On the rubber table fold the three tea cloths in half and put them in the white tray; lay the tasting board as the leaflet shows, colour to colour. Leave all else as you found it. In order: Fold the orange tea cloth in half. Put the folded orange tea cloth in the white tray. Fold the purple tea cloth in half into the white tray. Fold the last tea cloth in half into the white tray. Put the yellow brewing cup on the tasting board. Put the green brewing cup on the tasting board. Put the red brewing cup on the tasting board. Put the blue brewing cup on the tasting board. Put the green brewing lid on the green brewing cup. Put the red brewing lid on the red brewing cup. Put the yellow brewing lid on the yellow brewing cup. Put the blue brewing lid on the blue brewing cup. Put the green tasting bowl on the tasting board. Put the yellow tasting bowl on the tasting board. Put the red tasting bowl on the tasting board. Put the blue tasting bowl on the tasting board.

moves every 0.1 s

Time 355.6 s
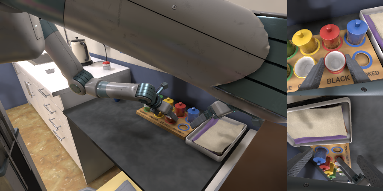C527 R558611394475580554409500458127e530520295 L530631435549576543566500425059e418579439

hold
hold
L497497500
L496492498e502499503
L494486496
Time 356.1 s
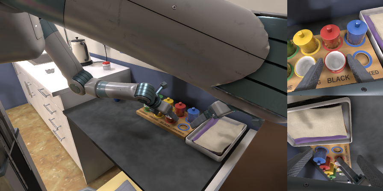C527 R558611394475580554409500458127e530520295 L529630435549575544566500425069e418579440

L491479494
L488477493
L484478492
L478481497499499501500
L468485505
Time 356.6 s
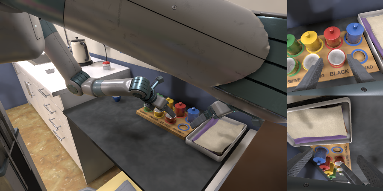C527 R558611394475580554409500458127e530520295 L524622432549576543566500425069e415580440

L459489516499498501500
L450492525e461505525
L447494531499498501500e457503530
L448496535e456501532
L451498536499498501500e457499531
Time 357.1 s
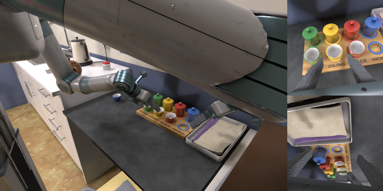C527 R558611394475580554409500458127e530520295 L504620442547577543568499426069e399582449

L455499536
L457500535499498501500
L458501535499498502500
L459501536e463491529
L459502536500498502500e463489530
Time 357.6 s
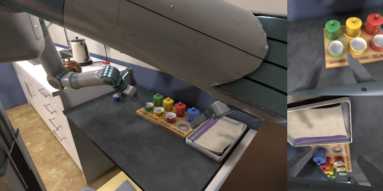C527 R558611394475580554409500458127e530520295 L489620455545578543569499428069e382580461

L459501537500498501500e462486530
L460502537499498501500e462484529
L460502537499498501500e461482529
L460503538499498501500e462480529
L461502538499498501500e463478529
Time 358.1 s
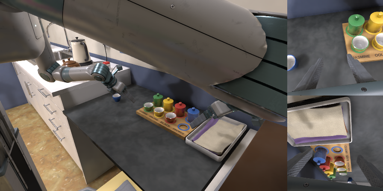C527 R558611394475580554409500458127e530520295 L473621470543580543571500430069e365573473

L461503538499498501500e464476529
L462502538499498501500e465474529
L463503539499498501500e467472528
L464503539499498501500e469471527
L466503538499498501500e471470526
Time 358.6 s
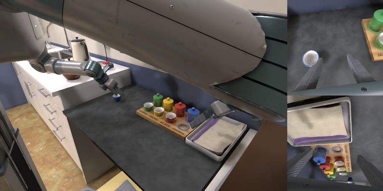C527 R558611395475580554409500458127e530520295 L456623487540581543573500432069e350562484

L470503536e475471524
L473503532500499501500e479473521
L477503528500499501500e483476518
L480502524
L484502519
